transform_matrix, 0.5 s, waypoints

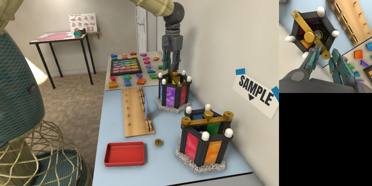R 866 5 174, 0 0 -100, -61 79 0, 34. Camera 650 -689 480, 7 84 -53, 99 -11 -5
matrix: -0.794 -0.608 0.000 0.866 -0.608 0.794 -0.004 0.005 0.003 -0.003 -1.000 0.174; gripper: 0.034

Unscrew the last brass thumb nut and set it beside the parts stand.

matrix: -0.931 -0.364 0.000 0.866 -0.364 0.931 -0.003 0.006 0.001 -0.003 -1.000 0.174; gripper: 0.015
